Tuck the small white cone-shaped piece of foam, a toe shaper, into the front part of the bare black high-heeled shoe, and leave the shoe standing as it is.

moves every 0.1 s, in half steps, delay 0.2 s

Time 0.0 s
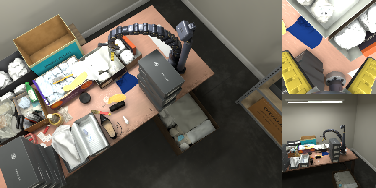C570 R442858462499600499518501598088e487790463

hold
R507508498500496500500
R516518494500490500500
R531534486498480501500
R550554476496470501500
R566572470496460501500
R575582469496454501500
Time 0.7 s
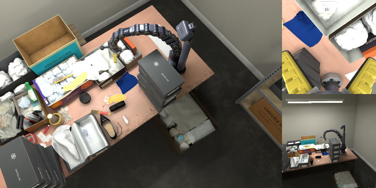C570 R448864460499600498506502600088e489790462

R577586467495452503500
R575582467495452503500
R573580466496454501500
R569574469496458501500
R554558477498468501500
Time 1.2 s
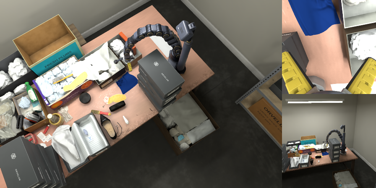C570 R468887451499600494463506593088e495796460

R535538485498480501500
R519520493498488501500
hold
hold
hold
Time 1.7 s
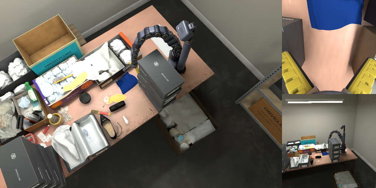C570 R479899447499600491443507582088e494803458

R500500500
R500504500
R501516498
R499532496
R499548496
R499562496
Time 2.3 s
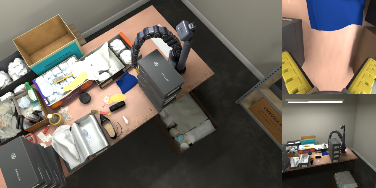C570 R479900446499600491443507582088e494805458

R500564494
R502564492
R502556492
R508544492
R516530486
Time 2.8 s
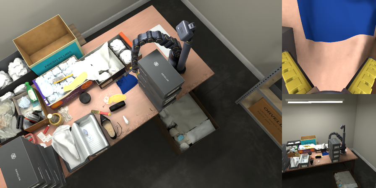C570 R478916445499600491443507582088e486819455

R524516480
R534508476
R541504472
R541502470
R541502470
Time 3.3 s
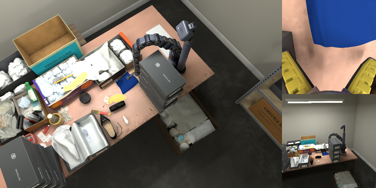C570 R484924440499600491444507582088e485825450

R545502471502498499500
R543502470
R541500470
R539500471
R536502475
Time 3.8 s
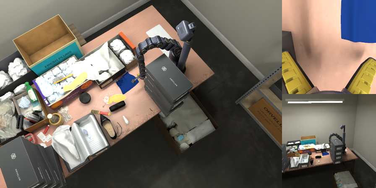C570 R494924433500600491444508583088e490826441

R530502481
R518500488
hold
hold
R502502499502500501460
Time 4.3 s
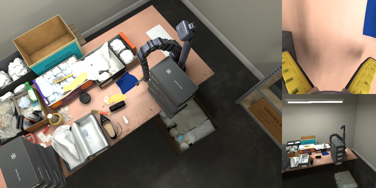C570 R501924427500600491444508583087e494826434

R490498497501506502460
R471492494501514504460
R441482490502526507470
R415472485502540507500
R400466479504550507500
